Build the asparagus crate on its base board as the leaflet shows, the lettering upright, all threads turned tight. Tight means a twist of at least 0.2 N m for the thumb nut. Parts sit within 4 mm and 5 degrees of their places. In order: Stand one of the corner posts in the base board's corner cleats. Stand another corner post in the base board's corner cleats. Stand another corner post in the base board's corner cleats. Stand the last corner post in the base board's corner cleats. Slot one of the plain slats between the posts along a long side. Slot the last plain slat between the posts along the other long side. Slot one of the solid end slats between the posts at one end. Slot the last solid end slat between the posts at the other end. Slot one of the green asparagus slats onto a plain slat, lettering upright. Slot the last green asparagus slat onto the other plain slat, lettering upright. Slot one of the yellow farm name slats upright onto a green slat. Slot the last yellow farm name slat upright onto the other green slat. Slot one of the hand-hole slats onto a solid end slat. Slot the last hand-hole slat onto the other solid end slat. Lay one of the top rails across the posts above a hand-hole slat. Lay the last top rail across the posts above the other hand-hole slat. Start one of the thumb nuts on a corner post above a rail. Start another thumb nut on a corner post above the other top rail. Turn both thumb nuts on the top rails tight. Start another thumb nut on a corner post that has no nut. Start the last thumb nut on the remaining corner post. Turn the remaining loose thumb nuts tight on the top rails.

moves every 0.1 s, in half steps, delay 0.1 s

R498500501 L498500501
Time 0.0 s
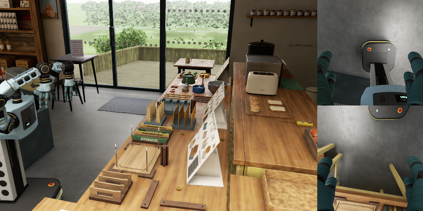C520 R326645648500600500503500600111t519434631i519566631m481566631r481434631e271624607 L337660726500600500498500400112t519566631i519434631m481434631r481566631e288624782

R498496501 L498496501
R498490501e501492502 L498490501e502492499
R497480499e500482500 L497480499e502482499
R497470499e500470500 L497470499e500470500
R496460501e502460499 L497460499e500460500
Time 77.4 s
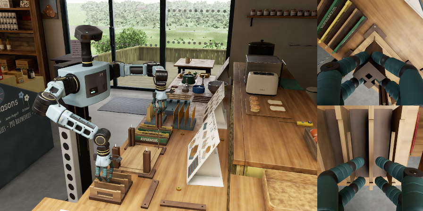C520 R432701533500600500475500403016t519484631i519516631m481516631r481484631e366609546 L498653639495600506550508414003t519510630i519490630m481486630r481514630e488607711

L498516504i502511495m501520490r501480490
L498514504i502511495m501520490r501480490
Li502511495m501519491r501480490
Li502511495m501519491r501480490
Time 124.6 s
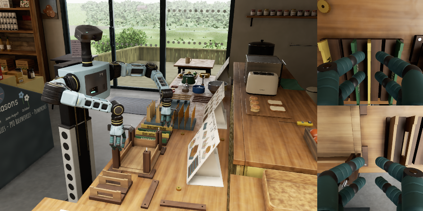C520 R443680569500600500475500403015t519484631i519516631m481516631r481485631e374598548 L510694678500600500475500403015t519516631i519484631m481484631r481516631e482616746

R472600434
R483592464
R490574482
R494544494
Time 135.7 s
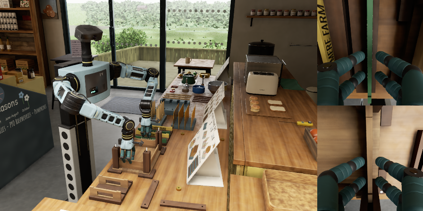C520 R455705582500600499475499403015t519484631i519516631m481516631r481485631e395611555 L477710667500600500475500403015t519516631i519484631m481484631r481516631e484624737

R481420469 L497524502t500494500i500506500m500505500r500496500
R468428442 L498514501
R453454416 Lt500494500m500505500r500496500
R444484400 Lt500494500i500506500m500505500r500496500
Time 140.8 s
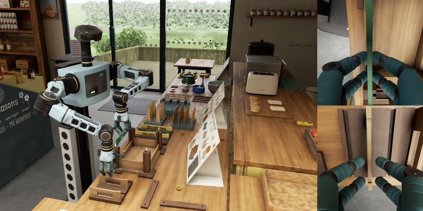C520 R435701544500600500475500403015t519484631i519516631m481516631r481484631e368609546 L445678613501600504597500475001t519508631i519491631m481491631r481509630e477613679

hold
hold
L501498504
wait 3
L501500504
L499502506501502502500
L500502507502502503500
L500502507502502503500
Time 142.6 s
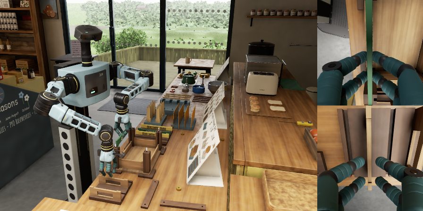C520 R435701544500600500475500403015t519484631i519516631m481516631r481484631e367609546 L445680613499600505597502474001t519508631i519491631m481491631r481509630e477614680

L499510503496500501500
L501516504496500501500
L499514506496500501500
hold
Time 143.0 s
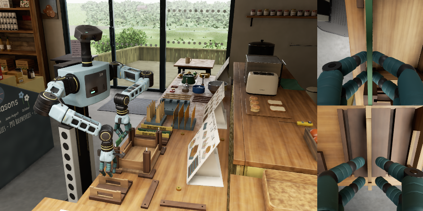C520 R435701544500600500475500403015t519484631i519516631m481516631r481484631e367609546 L445682613499600503597502474001t519508631i519491631m481491631r481509630e477615681

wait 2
L499498503
hold
L499506503
L499522503
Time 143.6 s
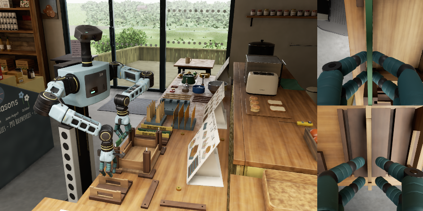C520 R435701544500600500475500403015t519484631i519516631m481516631r481484631e367609546 L445683613498600501597502474001t519508631i519491631m481491631r481509630e477615681

L499544503
L499566503
L499574503
L501570504
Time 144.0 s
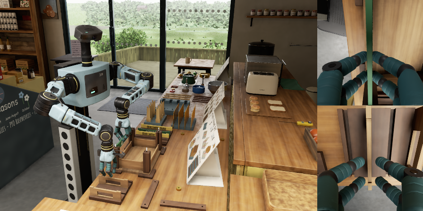C520 R435701544500600500475500403015t519484631i519516631m481516631r481484631e367609546 L445689613498600502597502474001t519508631i519491631m481491631r481509630e477618681

L499556503
L498542504
L498526504
hold
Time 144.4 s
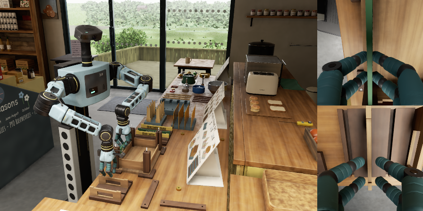C520 R435701544500600500475500403015t519484631i519516631m481516631r481484631e367609546 L445699613498600502597502474001t519508631i519491631m481491631r481509630e475623680

L499504503
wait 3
Lt500488495i500520490m500519490r500482490
Lt500499500i500499500m500501500r500501500
Lt500502500i500498500m500498500r500502500
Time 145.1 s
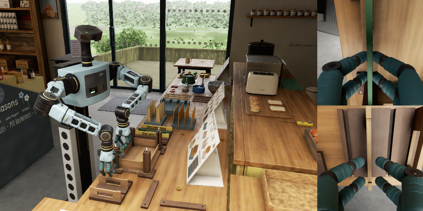C520 R435701544500600500475500403015t519484631i519516631m481516631r481484631e368609546 L445701614499600502597502474002t519508631i519490631m481491631r481509630e475624680

L499500503t500504500i500496500m500496500r500504500
Lt500507499i500495499m500494499r500506500
Lt500507499i500495499m500494499r500507500
Lt500504500i500497500m500497500r500503501
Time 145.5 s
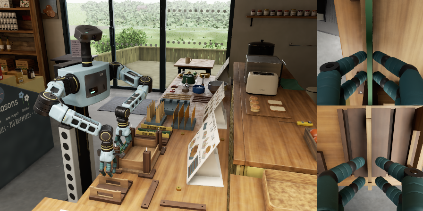C520 R435701544500600500475500403015t519484631i519516631m481516631r481484631e368609546 L445701614499600502597502474010t519512631i519486631m481487631r481513631e475624680

Li500499500r500501500
L499490503
L499474503
L501446504
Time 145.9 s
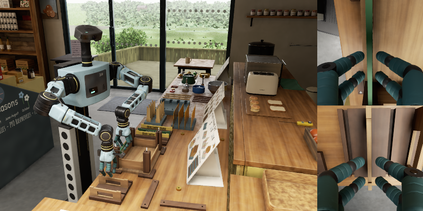C520 R435701544500600500475500403015t519484631i519516631m481516631r481484631e368609546 L445701614499600501597502474017t519517631i519483631m481484631r481516631e475624680

L502416506500502500500
L505392514500506500500
L508378523500512500500
L518378544500522500500
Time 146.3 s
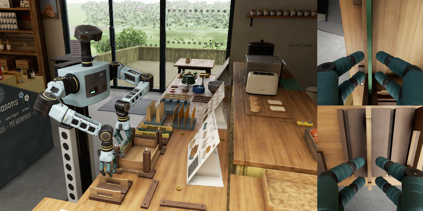C520 R435701544500600500475500403015t519484631i519516631m481516631r481484631e367609546 L445690614499600501596502473017t519517631i519483631m481484631r481516631e477619682

L529390565500534500500
L541416588500548500500
L550448609500558500500
L555480620503564501500
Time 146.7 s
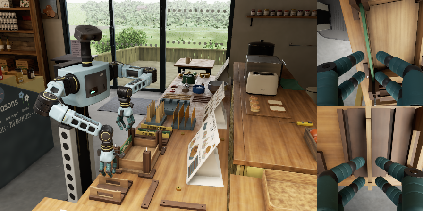C520 R435701544500600500475500403015t519484631i519516631m481516631r481484631e368609546 L449672623499600500591501458017t519516631i519483631m481484631r481516631e483610692

L555508624503566501500
L555526624503566501500e515504630
L555536624500566500500e506504634
L556538626500566500500
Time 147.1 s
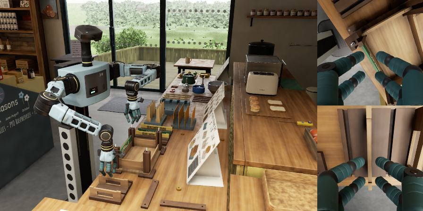C520 R435701544500600500475500403015t519484631i519516631m481516631r481484631e367609546 L459671642499600500570501429017t519516631i519483631m481484631r481516631e488609712

L556538626500566500500
L556540626502566499500
L555542624502566499500
L554544623502566499500
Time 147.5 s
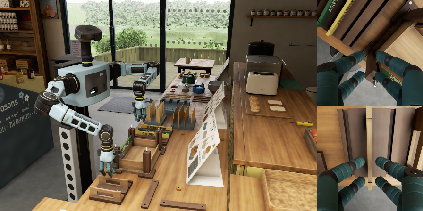C520 R435701544500600500475500403015t519484631i519516631m481516631r481484631e367609546 L468677661499600500539500408017t519516631i519483631m481484631r481516631e486610735

L554548618502564499500
L551558615502562499500
L548570610501558497500
L542582595499552498500
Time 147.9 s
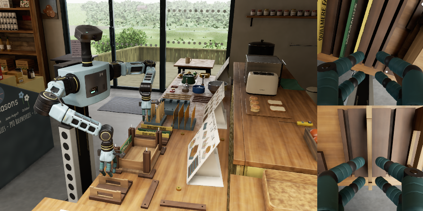C520 R435701544500600500475500403015t519484631i519516631m481516631r481484631e367609546 L477685680499600500504500400017t519516631i519483631m481484631r481516631e477612755

L533592577499542498500
L523590555502530499500
L512576533
L506552515
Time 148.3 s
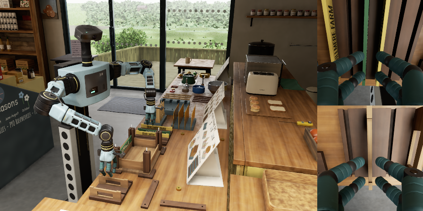C520 R435701544500600500475500403015t519484631i519516631m481516631r481484631e368609546 L484699694499600500479500402017t519516631i519483631m481484631r481516631e470615763

L502528506
L498512504499502498500
L498502501
hold
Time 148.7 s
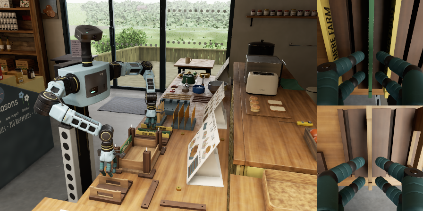C520 R435701544500600500475500403015t519484631i519516631m481516631r481484631e368609546 L485706696500600500475500403017t519516631i519483631m481484631r481516631e471616763

hold
hold
hold
L497498499
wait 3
L496510501e507496493
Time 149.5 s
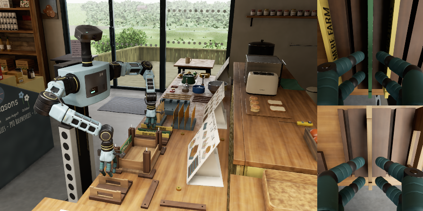C520 R435701544500600500475500403015t519484631i519516631m481516631r481484631e368609546 L485706696500600500475500403017t519516631i519483631m481484631r481516631e471616763

L494520499
L494530499500498500500
L496534501
L497534502
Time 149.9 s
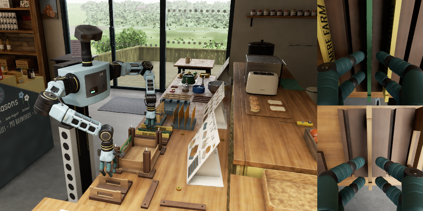C520 R435701544500600500475500403015t519484631i519516631m481516631r481484631e368609546 L484709695500600500475500403017t519516631i519483631m481484631r481516631e472616761

L498528501
L498520501
hold
hold
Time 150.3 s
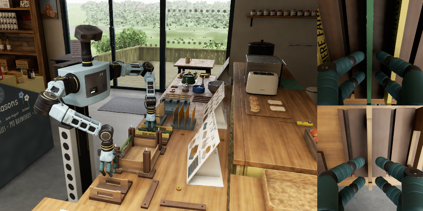C520 R435701544500600500475500403015t519484631i519516631m481516631r481484631e368609546 L484714695500600500476500403017t519516631i519483631m481484631r481516631e473618759

Lt500495500i500505500m500505500r500496500
hold
Lt500495500i500505500m500505500
Lt500495500i500505500m500505500r500496500
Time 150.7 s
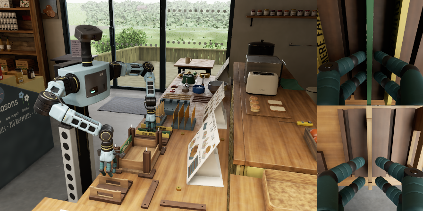C520 R435701544500600500475500403015t519484631i519516631m481516631r481484631e368609546 L484714695500600500476500403009t519512631i519487631m481488631r481513631e473618759

Lt500495500i500505500m500505500r500496500
Lt500499500i500505500m500501500
Lt500498499i500503499m500503499r500499500
Lt500489495i500515493m500516493r500487494
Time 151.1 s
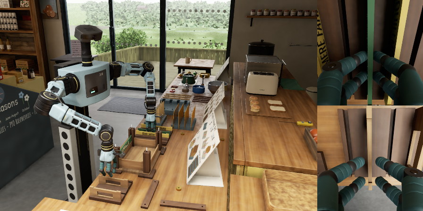C520 R435701544500600500475500403015t519484631i519516631m481516631r481484631e368609546 L484714696500600500476500403005t519511632i519489632m481489632r481511631e473618759

Lt500480489i500527483m500528483r500474485
Lt500475485i500534476m500534476r500467478
hold
Li500533477m500533477r500469479
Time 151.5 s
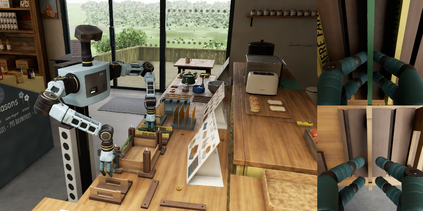C520 R435701544500600500475500403015t519484631i519516631m481516631r481484631e368609546 L484714696500600500475500403001t519509631i519491631m481491631r481509630e473618759

Lt500477487
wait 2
L498482501
L499460498
L498430494500496500500
L499406484500492500500
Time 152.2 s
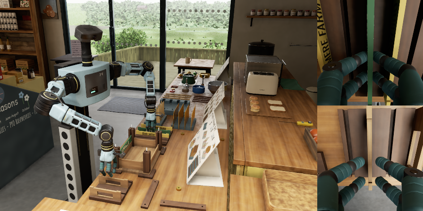C520 R435701544500600500475500403015t519484631i519516631m481516631r481484631e368609546 L484711695500600500475500403001t519509631i519491631m481491631r481509630e473617760

L500394464500482500500
L501390441501472502500
L502400417501460502500
L503410401503452501500e557478420
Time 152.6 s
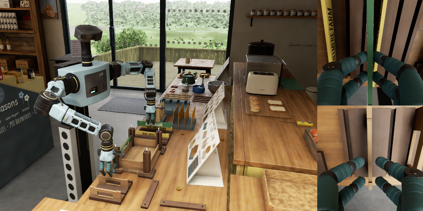C520 R435701544500600500475500403015t519484631i519516631m481516631r481484631e368609546 L484694689500600500486500401001t519509631i519491631m481491631r481509630e472614761

L503422387502446499500e562476402
L504430381502442499500
L504438377500440500500
L502442375500440500500
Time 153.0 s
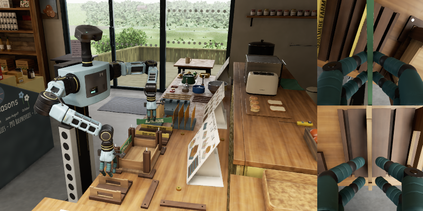C520 R435701544500600500475500403015t519484631i519516631m481516631r481484631e368609546 L485681671500600501517501401001t519508631i519491631m481491631r481509630e481610747

L502444375499440498500
L504446374501440497500
L503446372499438498500
L503446372499438498500
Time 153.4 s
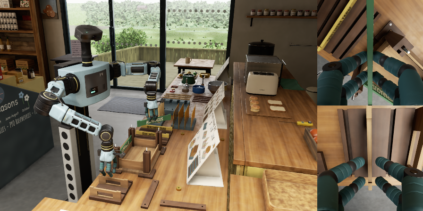C520 R435701544500600500475500403015t519484631i519516631m481516631r481484631e368609546 L486673650500600502549502413001t519508630i519491631m481491631r481509630e487608728

L502446375498438497500
L502448375499438496500
L504456374499438496500
L505468371498438497500
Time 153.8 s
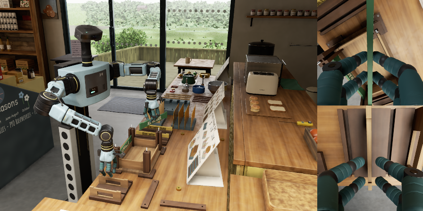C520 R435701544500600500475500403015t519484631i519516631m481516631r481484631e367609546 L487664629501600503576502435001t519508630i519491631m481491631r481509630e487605707

L506494373498438497500
L506524380498442497500
L505560407498454497500
L503582437498466497500
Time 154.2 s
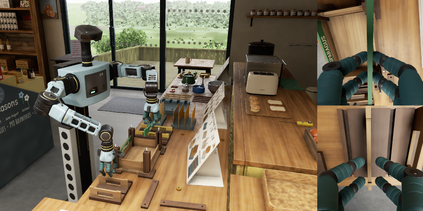C520 R435701544500600500475500403015t519484631i519516631m481516631r481484631e367609546 L488664608500600504593501464001t519508630i519491631m481491631r481509630e480605685

L502582467
L503566486498490497500
L503542498
Lt499478488
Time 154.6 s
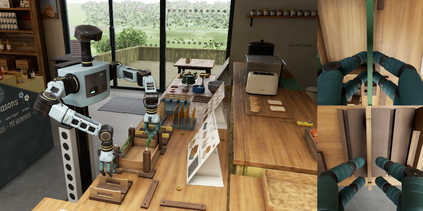C520 R435701544500600500475500403015t519484631i519516631m481516631r481484631e367609546 L488676602500600504597501475001t519508630i519491631m481491631r481509630e473612675

hold
hold
hold
hold
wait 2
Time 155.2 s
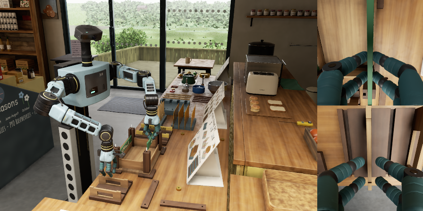C520 R435701544500600500475500403015t519484631i519516631m481516631r481484631e367609546 L488678602501600503597500476001t518509631i519491631m481491631r481509630e473613675

L498498508
hold
hold
hold
hold
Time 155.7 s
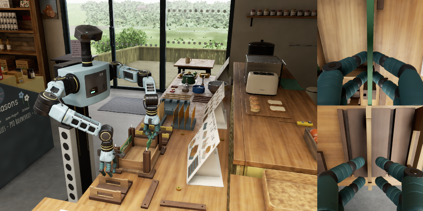C520 R435701544500600500475500403015t519484631i519516631m481516631r481484631e367609546 L488678602501600503597500475001t518509631i519491631m481491631r481509630e474613676

L501502504
L501504504500502500500
L501504504
L499504506501502502500
L499506506
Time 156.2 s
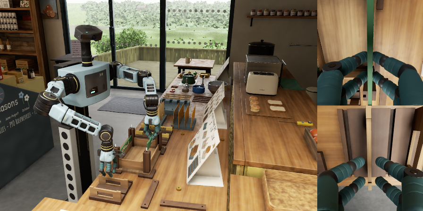C520 R435701544500600500475500403015t519484631i519516631m481516631r481484631e367609546 L489678602501600503597500475001t518509631i519491631m481491631r481509630e474613676

L499508506
L498508504
L499508503
L498506501498500501500
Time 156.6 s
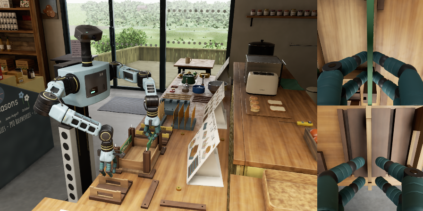C520 R435701544500600500475500403015t519484631i519516631m481516631r481484631e367609546 L489680602500600504597501474001t518509631i519491631m481491631r481509630e473614675

L498504501
L498504501496500501500
L498506504
L499510506496500501500
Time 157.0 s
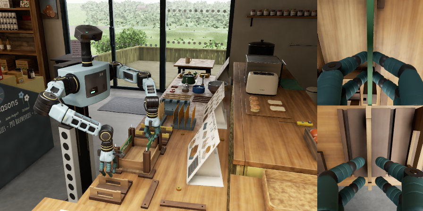C520 R435701544500600500475500403015t519484631i519516631m481516631r481484631e367609546 L489681602500600503597501474001t518509631i519491631m481491631r481509630e473614675

L499514506496500501500
L499512506
hold
L498502504t500479488i500534476
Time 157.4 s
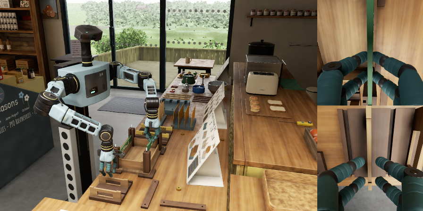C520 R435701544500600500475500403015t519484631i519516631m481516631r481484631e367609546 L489683602499600501597501474001t518509631i519491631m481491631r481509630e474616677

hold
hold
L499514503
L499532503
L498556504
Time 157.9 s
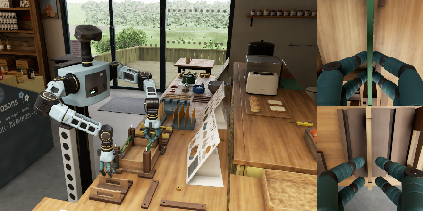C520 R435701544500600500475500403015t519484631i519516631m481516631r481484631e367609546 L489685602499600501597501474001t519509631i519491631m481491631r481509630e474616677

L498572504
L499574506
L501564504
L499548503
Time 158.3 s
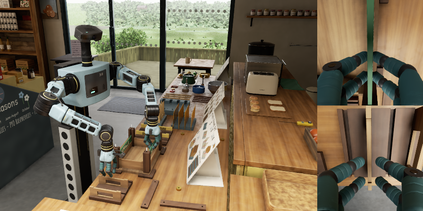C520 R435701544500600500475500403015t519484631i519516631m481516631r481484631e367609546 L489696602499600501597501474001t519509631i519491631m481491631r481509630e472621675

L498534504
L498518504
L498508504
hold
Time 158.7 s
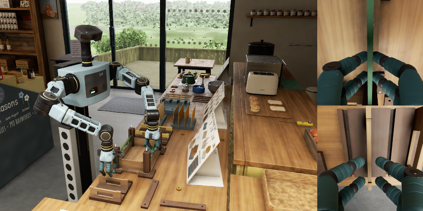C520 R435701544500600500475500403015t519484631i519516631m481516631r481484631e367609546 L489701602499600501597501474001t519509630i519491631m481491631r481509630e470625674

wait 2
Lt500489495i500519490m500518490r500483491
Lt500501500i500501500m500501500r500499500
Lt500502500i500498500m500498500r500502500
Lt500504500i500496500m500496500r500504500
Lt500505500i500494500m500494500r500505500
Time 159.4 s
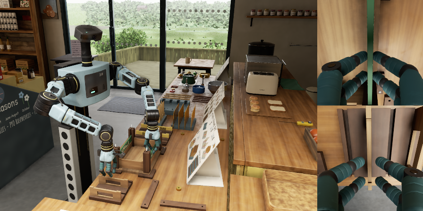C520 R435701544500600500475500403015t519484631i519516631m481516631r481484631e367609546 L489701602499600500597501474006t519511631i519489632m481489631r481511631e470625674

Lt500505500i500494499m500494499r500506500
Lt500503500i500497500m500496500r500503500
Lm500499500
L499490503
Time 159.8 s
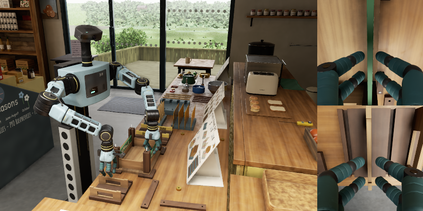C520 R435701544500600500475500403015t519484631i519516631m481516631r481484631e367609546 L489702602499600500597501474016t519516631i519484631m481484631r481516631e470625674

L499474503
L499446506
L496416512500504500500
L496396529500512500500
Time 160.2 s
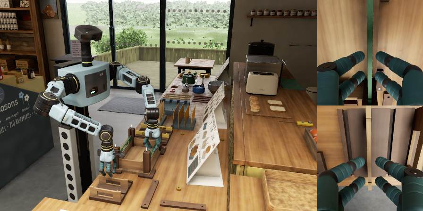C520 R435701544500600500475500403015t519484631i519516631m481516631r481484631e367609546 L489697602500600500597500474016t519516631i519484631m481484631r481516631e471623675

L493388551498526501500
L492398578500540500500e557438587
L491418605501554502500e556448607
L489446623501564502500e550460616
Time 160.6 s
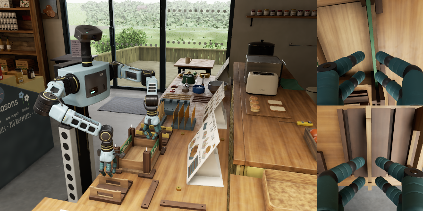C520 R435701544500600500475500403015t519484631i519516631m481516631r481484631e367609546 L488680610501600499592499460016t519516631i519484631m481484631r481516631e479614685

L488472636501570502500
L489492640501574502500
L485504643504574502500
L485512643504576502500
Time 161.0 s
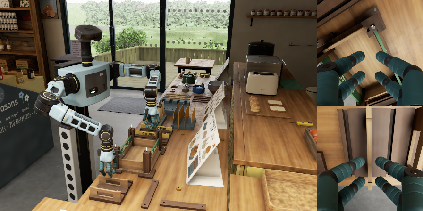C520 R435701544500600500475500403015t519484631i519516631m481516631r481484631e367609546 L487675631501600499570499429016t519516631i519484631m481484631r481516631e487608705

L485514643503576501500
L487518642501576502500
L487520642501574502500
L488528639503572501500
